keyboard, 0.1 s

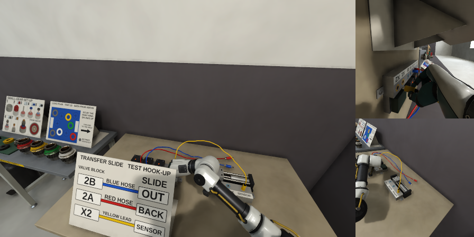R -16 568 477, -25 66 71, -96 -6 -28, 4, tips 16 32 124, 16 57 126, 6 45 63, -10 43 56, -22 42 51. Base. Head -31 28. Camera 654, 0 49 87, 100 -1 0

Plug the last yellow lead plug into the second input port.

> d1 f3 l1 x4
